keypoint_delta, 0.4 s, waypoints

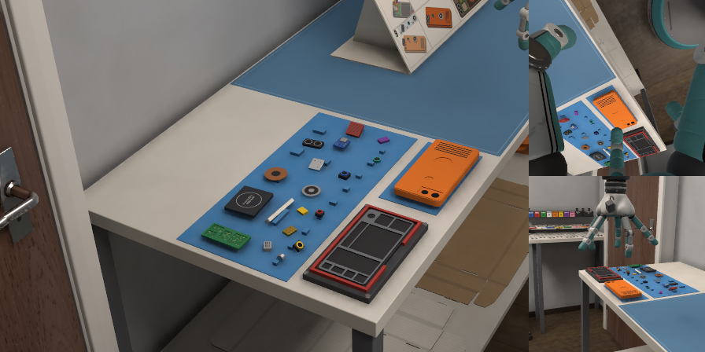R 450 658 1340, 1 100 0, -47 1 -88, 131, tips 0 -74 147, 113 -37 129, 43 59 147, -43 59 147, -113 -37 129. Base. Camera 874, -4 57 82, 100 6 0

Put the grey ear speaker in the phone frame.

R388530485454501486542500513t500510500i500500500m489486500r511486500l500500500
